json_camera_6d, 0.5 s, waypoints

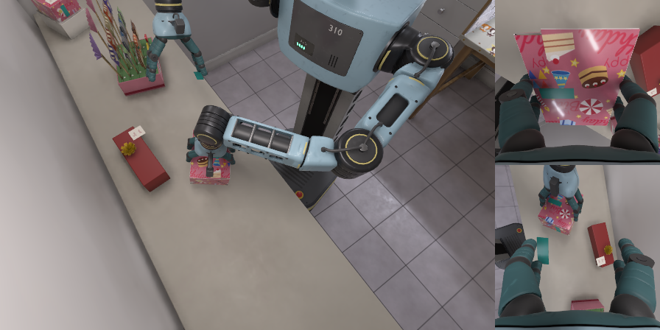R -180 -239 690, -2 83 56, -89 24 -39, 112, tips 19 -66 131, 19 66 131, -19 66 131, -19 -66 131. L -109 -32 797, -15 24 96, -99 -6 -14, 111, tips 19 61 131, 19 -67 130, -19 -66 131, -19 61 131. Base. Camera 1680, -2 -43 -90
{"right": {"position": [-0.180, -0.239, 0.690], "rotation": [0.455, 0.505, -0.734, -0.890, 0.239, -0.387], "gripper": 0.112, "thumb": [0.019, -0.066, 0.131], "index": [0.019, 0.066, 0.131], "middle": [-0.019, 0.066, 0.131], "ring": [-0.019, -0.066, 0.131]}, "left": {"position": [-0.109, -0.032, 0.797], "rotation": [-0.024, 0.968, -0.248, -0.988, -0.061, -0.141], "gripper": 0.111, "thumb": [0.019, 0.061, 0.131], "index": [0.019, -0.067, 0.130], "middle": [-0.019, -0.066, 0.131], "ring": [-0.019, 0.061, 0.131]}, "base": [0.000, 0.000, 0.000]}

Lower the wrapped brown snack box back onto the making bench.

{"right": {"position": [-0.216, -0.237, 0.688], "rotation": [0.877, 0.322, -0.357, -0.469, 0.410, -0.782], "gripper": 0.112, "thumb": [0.019, -0.066, 0.131], "index": [0.019, 0.066, 0.131], "middle": [-0.019, 0.066, 0.131], "ring": [-0.019, -0.067, 0.131]}, "left": {"position": [-0.119, -0.017, 0.818], "rotation": [0.462, 0.837, -0.293, -0.886, 0.423, -0.189], "gripper": 0.096, "thumb": [0.019, 0.036, 0.134], "index": [0.018, -0.029, 0.136], "middle": [-0.020, -0.029, 0.136], "ring": [-0.020, 0.031, 0.134]}, "base": [0.000, 0.000, 0.000]}
